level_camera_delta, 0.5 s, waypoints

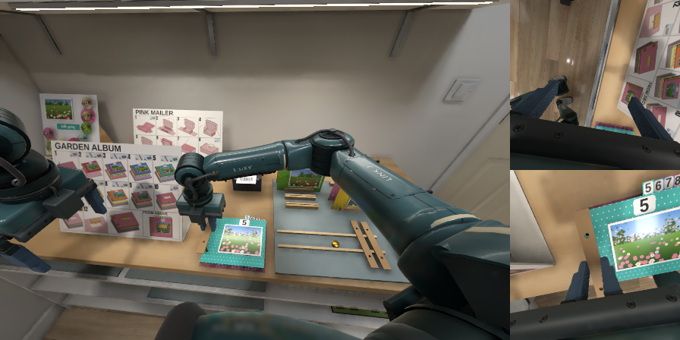R -136 433 296, 1 100 1, 100 0 -10, 19. L -345 292 185, -16 99 2, 10 0 99, 108. Base. Camera 512, 0 61 80, 100 0 0

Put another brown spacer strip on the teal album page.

R500510499501499500482 B500500500
